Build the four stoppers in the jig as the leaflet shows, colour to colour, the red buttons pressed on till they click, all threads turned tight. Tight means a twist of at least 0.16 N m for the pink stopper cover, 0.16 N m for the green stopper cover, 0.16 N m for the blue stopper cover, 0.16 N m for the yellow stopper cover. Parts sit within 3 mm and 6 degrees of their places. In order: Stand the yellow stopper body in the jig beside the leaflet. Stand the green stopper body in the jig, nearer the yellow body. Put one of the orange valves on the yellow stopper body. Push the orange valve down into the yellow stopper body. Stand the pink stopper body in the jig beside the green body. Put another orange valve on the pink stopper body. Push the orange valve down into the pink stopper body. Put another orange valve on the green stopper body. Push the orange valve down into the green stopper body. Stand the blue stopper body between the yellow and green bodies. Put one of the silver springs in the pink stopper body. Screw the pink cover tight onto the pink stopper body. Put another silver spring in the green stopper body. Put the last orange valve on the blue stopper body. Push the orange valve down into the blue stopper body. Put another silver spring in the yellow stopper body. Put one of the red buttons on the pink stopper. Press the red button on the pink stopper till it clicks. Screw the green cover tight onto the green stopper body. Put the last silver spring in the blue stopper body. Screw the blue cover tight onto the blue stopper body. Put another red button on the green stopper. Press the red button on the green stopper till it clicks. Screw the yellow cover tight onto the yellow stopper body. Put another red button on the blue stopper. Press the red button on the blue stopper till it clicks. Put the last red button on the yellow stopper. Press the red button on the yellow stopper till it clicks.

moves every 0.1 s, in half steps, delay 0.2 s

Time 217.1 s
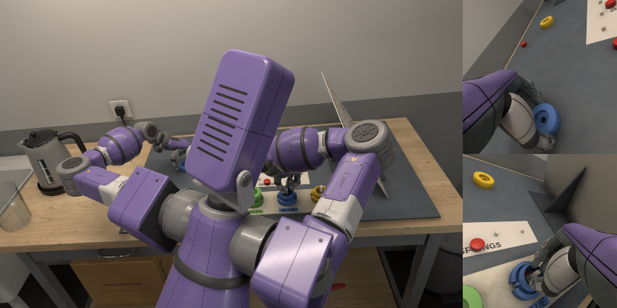C536 R520700456500600500580500560015t515531624i524561626m507562626r490541560e563628407 L430710514500600500416500445048t515486625i524423625m506423626r490460566e369654441

Ri499501500r500500503 Lt501482497i499509499m500509498
Rr500500502 Lr500500497
Lt501482497i499511499m500511498r500500497
R500496500t500499501r500500501 L500498500
R500476500 L504480498500498500500r500500497
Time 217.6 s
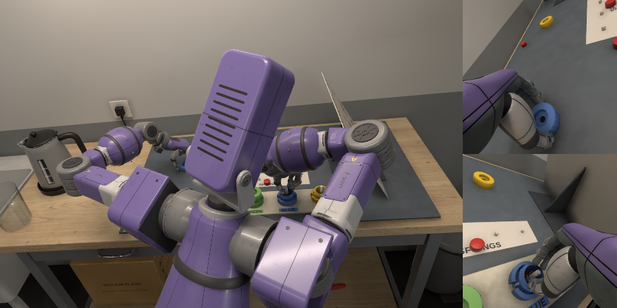C536 R520700456500600500580500560022t515529624i523566626m507566626r490540565e563628407 L430710514500600500416500445046t515484624i524422625m506422625r490460562e369654441

R500452498t500497500i500502499m500502499 L512460493500494500500t501481497
R506432494500496500500t500495500i500505500m500504500e511458473 L529450480500486500500r500499497
R511420485500488500500e518454461 L548454467500478500500
R526414467500474500500e545454432 L568458454500470500500
R541418446500460500500e569464400 L583464446500462500500r500499499
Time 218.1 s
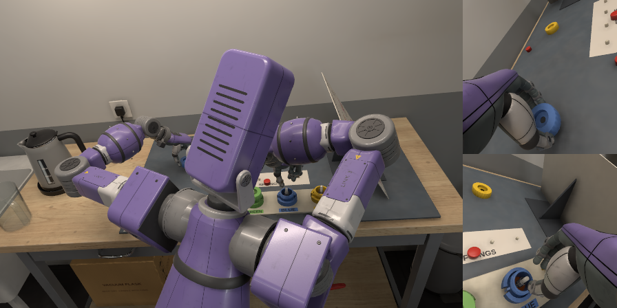C536 R521689456500600500578500562029t515525625i523569625m507569625r490540566e564623404 L434702511500600500421500439046t515484624i524423626m506423625r490459558e369654440

R554436429500446500500 L593468441500458498500
R562456421498438500500 L595472439500456498500
R564472421498436500500 L593478439498456500500r500499499
R564484421498434500500 L593482439498454498500
R566494418498432500500 L593484439500454498500
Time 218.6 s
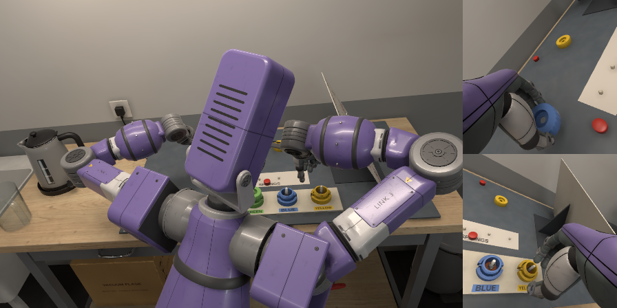C536 R534671439500600500543500590032t515523625i523570626m507570626r490540566e583618375 L457693496500600501448500415046t515484625i524423626m506423625r490458556e372651446

R566502416498432500500 L595484439500454500500e623426590
R566516418498434500500 L595488439498454500500
R562532423500438500500 L593486441500454500500
R553550435500448500500 L595490437500454498500e677448545
R538564454500464500500 L595490437498454498500e677444517
